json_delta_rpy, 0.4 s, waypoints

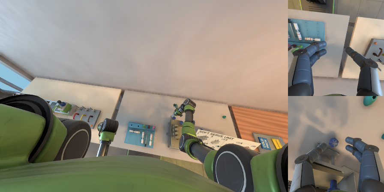R 478 -251 75, 8 -2 -100, 59 -80 6, 48, tips 0 -33 146, 12 32 147, -12 32 147. L 199 295 238, 0 0 -100, 0 100 0, 48, tips 0 33 145, 12 -32 146, -12 -32 147. Base. Camera 98 11 1022, 50 8 -86, 16 -99 0

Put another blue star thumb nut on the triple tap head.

{"right": {"position": {"x": -14.4, "y": -0.9, "z": -19.0}, "rotation": {"roll": 1.5, "pitch": 4.5, "yaw": -6.3}, "thumb": {"thumb_x": 0.0, "thumb_y": -0.3, "thumb_z": 0.0}, "index": {"index_x": 0.0, "index_y": 0.4, "index_z": 0.1}, "middle": {"middle_x": 0.0, "middle_y": 0.0, "middle_z": 0.3}}, "left": {"position": {"x": -0.3, "y": 0.2, "z": 0.0}, "rotation": {"roll": 0.0, "pitch": -0.1, "yaw": 0.0}, "thumb": {"thumb_x": 0.0, "thumb_y": -0.4, "thumb_z": 0.0}, "index": {"index_x": 0.0, "index_y": -0.1, "index_z": -0.1}, "middle": {"middle_x": 0.0, "middle_y": -0.1, "middle_z": -0.1}}, "base": {"forward": 0.2, "left": -0.1, "turn_left": 0.0}}
